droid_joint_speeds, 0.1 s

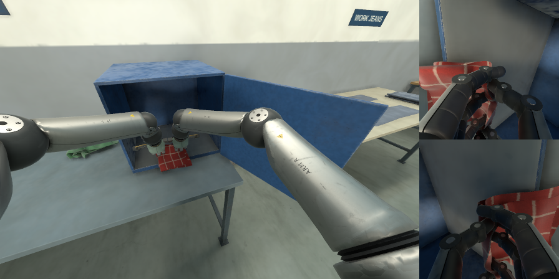R joints 100 0 -117 54 -47 -6 -40, 813 12 98, 62 10 -78, -77 -11 -63, 0, tips 0 -1 141, 23 -8 140, 0 15 149, -23 1 144. L joints 106 12 -124 70 -52 -12 -21, 793 122 101, 62 9 -78, 77 12 63, 0, tips 0 6 142, 23 13 140, 0 -10 149, -23 1 145. Torso joints 648. Base. Head -12 35. Camera 143 -18 591, 80 -17 -58, -21 -98 0

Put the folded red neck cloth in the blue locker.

[-0.09, -0.09, -0.04, -0.21, 0.06, 0.06, -0.07, 1.00, 0.000, 0.000, 0.000, 0.000, 0.000, 0.000, 0.000, 0.000, 0.000, 0.000, 0.000, 0.000, -0.09, -0.06, -0.02, -0.15, 0.06, 0.01, -0.05, 1.00, 0.000, 0.000, 0.000, 0.000, 0.000, 0.000, 0.000, 0.000, 0.000, 0.000, 0.000, 0.000, 0.000, 0.000, 0.000, 0.00, 0.00, 0.00]
